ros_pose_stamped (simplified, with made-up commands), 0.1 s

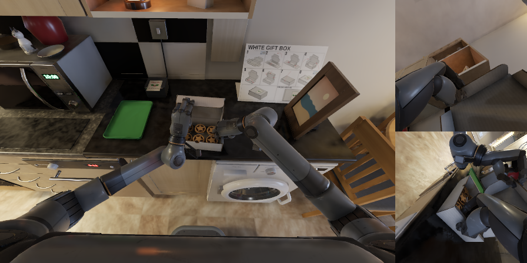R 512 -105 47, 33 1 -94, 10 99 5, 3, tips 16 39 122, 25 59 124, 6 59 123, -14 43 56. L 559 35 203, 97 -23 5, 5 -1 -100, 0, tips 17 -40 122, 24 -53 125, 6 -53 124, -14 -43 56. Base. Head 1 52. Camera 120 2 590, 61 1 -79, 1 -100 0
right_pose: {position: {x: 0.5122, y: -0.1055, z: 0.0466}, orientation: {x: 0.055, y: 0.984, z: 0.015, w: 0.169}}
right_gripper: {position: 0.0032}
right_thumb: {thumb_x: 0.0156, thumb_y: 0.0392, thumb_z: 0.1220}
right_index: {index_x: 0.0246, index_y: 0.0585, index_z: 0.1237}
right_middle: {middle_x: 0.0056, middle_y: 0.0592, middle_z: 0.1233}
right_ring: {ring_x: -0.0136, ring_y: 0.0431, ring_z: 0.0560}
left_pose: {position: {x: 0.5586, y: 0.0354, z: 0.2033}, orientation: {x: -0.427, y: 0.543, z: -0.567, w: 0.450}}
left_gripper: {position: 0.0000}
left_thumb: {thumb_x: 0.0167, thumb_y: -0.0396, thumb_z: 0.1224}
left_index: {index_x: 0.0240, index_y: -0.0526, index_z: 0.1246}
left_middle: {middle_x: 0.0056, middle_y: -0.0529, middle_z: 0.1236}
left_ring: {ring_x: -0.0136, ring_y: -0.0431, ring_z: 0.0560}
base: {forward: 0.0000, left: 0.0000, turn_left: 0.000}
head: {pan: 0.014, tilt: 0.914}

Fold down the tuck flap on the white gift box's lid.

right_pose: {position: {x: 0.5119, y: -0.1073, z: 0.0324}, orientation: {x: 0.053, y: 0.986, z: 0.012, w: 0.158}}
right_gripper: {position: 0.0000}
right_thumb: {thumb_x: 0.0194, thumb_y: 0.0598, thumb_z: 0.1131}
right_index: {index_x: 0.0236, index_y: 0.0478, index_z: 0.1198}
right_middle: {middle_x: 0.0056, middle_y: 0.0489, middle_z: 0.1191}
right_ring: {ring_x: -0.0134, ring_y: 0.0426, ring_z: 0.0564}
left_pose: {position: {x: 0.5629, y: 0.0346, z: 0.1986}, orientation: {x: -0.430, y: 0.546, z: -0.565, w: 0.444}}
left_thumb: {thumb_x: 0.0211, thumb_y: -0.0665, thumb_z: 0.1092}
left_index: {index_x: 0.0225, index_y: -0.0341, index_z: 0.1159}
left_middle: {middle_x: 0.0056, middle_y: -0.0406, middle_z: 0.1165}
left_ring: {ring_x: -0.0134, ring_y: -0.0426, ring_z: 0.0564}
